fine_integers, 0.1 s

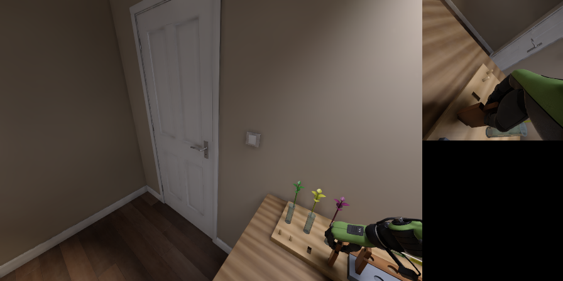R 488 -468 118, 21 -18 -96, 66 75 0, 7, tips 16 36 124, 24 58 125, 6 57 126, -10 41 59. Base. Head -1 23. Camera 143 -3 684, 92 -2 -39, -3 -100 0
48844,-46785,11760,10194,26905,-1421,665,1569,3592,12444,2363,5800,12513,608,5714,12568,-1021,4126,5870,0,0,0,-259,4008

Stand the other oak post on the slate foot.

48704,-46661,13228,10192,26905,-1426,0,1749,5645,11625,2196,4855,12143,547,4707,12113,-1021,4207,5612,-4,-1,-1,-259,4005
